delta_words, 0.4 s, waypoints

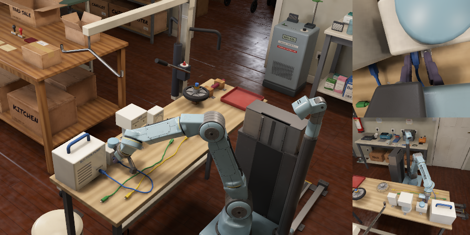R -198 1140 1395, -41 85 33, 62 0 79, 24. Base. Camera 1174, 3 54 84, 100 -6 0

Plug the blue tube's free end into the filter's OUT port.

R right 9 up 21 near 10 ccw 1 B500500500
